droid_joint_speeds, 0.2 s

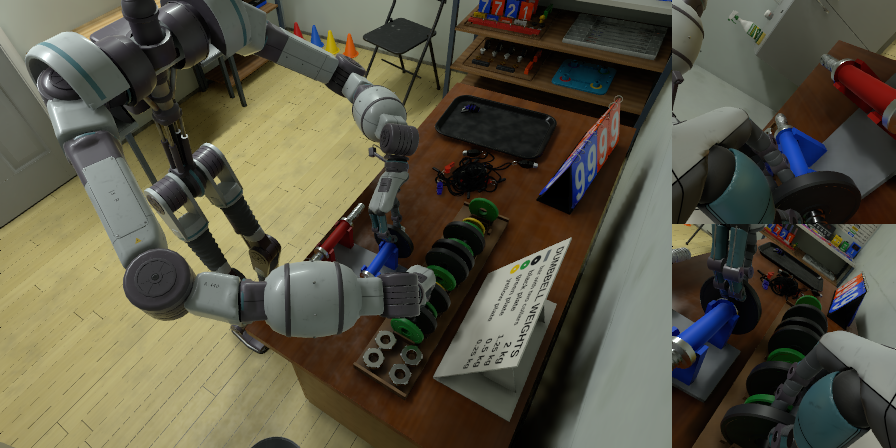R joints 77 27 -80 67 104 -58 -61, 765 -29 129, 1 1 -100, 2 100 1, 10, tips 22 42 153, 32 71 154, 7 72 154. L joints 37 45 -38 109 73 -59 -59, 607 143 140, 34 -7 -94, -2 100 -8, 28, tips 22 -33 153, 32 -82 154, 6 -82 154. Torso joints 551. Base. Camera 990 -549 1090, -42 50 -75, 82 56 -9

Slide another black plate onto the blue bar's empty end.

[0.00, 0.00, 0.00, 0.00, 0.00, 0.00, 0.00, 1.00, 0.000, 0.000, 0.000, 0.000, 0.000, 0.000, 0.000, 0.000, 0.000, 0.00, 0.00, 0.00, 0.00, 0.00, 0.00, 0.00, 0.77, 0.000, 0.000, 0.000, -0.007, 0.001, 0.000, 0.000, 0.000, 0.000, 0.000, 0.000, 0.000, 0.00]
